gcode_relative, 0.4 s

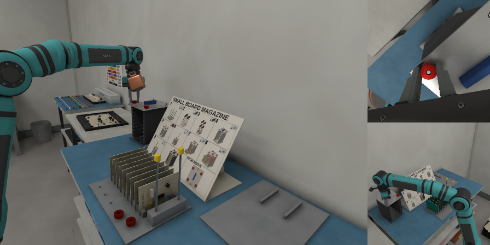R 758 171 215, 1 0 -100, 79 -61 1, 26. Base. Camera 120 -718 463, 72 61 -32, 66 -75 4

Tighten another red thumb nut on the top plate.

G91 G1 X-0.3 Y0.0 Z-0.2 A0.0 B0.1 C-13.4 S40.5
